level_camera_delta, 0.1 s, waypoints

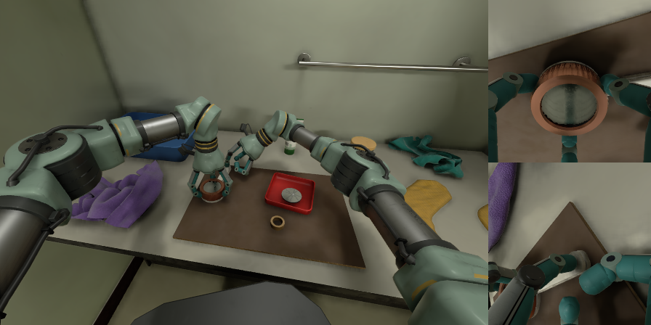R -57 436 572, -76 65 -4, 65 76 4, 9, tips 0 0 146, 16 10 108, -17 10 108. L -100 434 449, 0 100 0, -8 0 100, 70, tips 0 42 146, 37 -21 146, -37 -22 146. Base. Camera 1301, 0 60 80, 100 0 0

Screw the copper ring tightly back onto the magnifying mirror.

R502512500498500497507t500511494i500500500m500500500 L499502501501591500485t500465487i457524477m543526477 B501500500
